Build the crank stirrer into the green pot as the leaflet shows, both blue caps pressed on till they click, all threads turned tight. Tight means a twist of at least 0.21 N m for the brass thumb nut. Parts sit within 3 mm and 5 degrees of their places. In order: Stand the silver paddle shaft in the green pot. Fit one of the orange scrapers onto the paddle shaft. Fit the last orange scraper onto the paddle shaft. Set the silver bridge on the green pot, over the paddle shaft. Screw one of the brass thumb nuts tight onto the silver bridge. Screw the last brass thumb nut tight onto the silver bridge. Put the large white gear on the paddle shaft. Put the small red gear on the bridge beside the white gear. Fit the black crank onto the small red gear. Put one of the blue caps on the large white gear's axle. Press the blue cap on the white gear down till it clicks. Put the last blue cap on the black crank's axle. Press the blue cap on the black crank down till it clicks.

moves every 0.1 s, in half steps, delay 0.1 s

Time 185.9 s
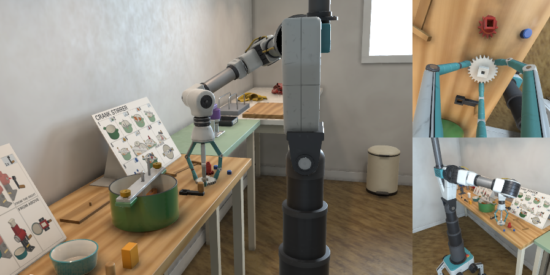C514 R492632625500600500586500449067t500465699i536522699m464522699e557521672

R501486496t500520496
R501464496
R496430488
R488398474
R477382453
R463380431
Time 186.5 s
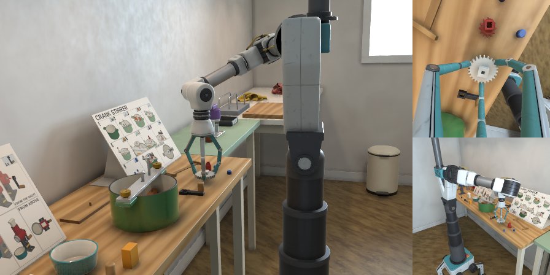C514 R491624624500600500586500449067t500465699i536522699m464522699e558519673

R450392409e421480488
R441408393501498498500
R434418382
R434426378499498497500
R433428375
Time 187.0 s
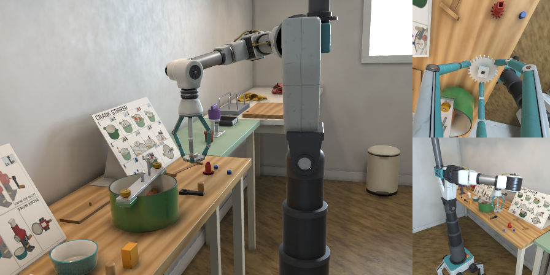C514 R481604607500600500587500450067t500465699i536522699m464522699e542516670

R433430375498498499500
R433430373e377478434
R432430373e382476427
R431430375497498501500e387470418
R433432373
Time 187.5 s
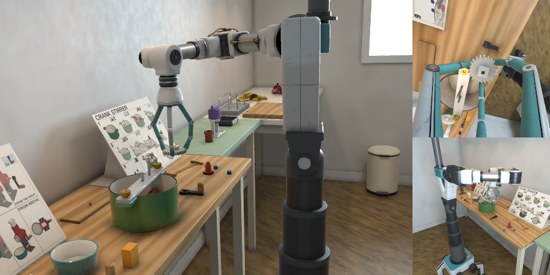C514 R467590584501600499587499451067t500465699i536522699m464522699e515513658

R432440373
R430454370498498499500
R437492381
R450538405
R466566435
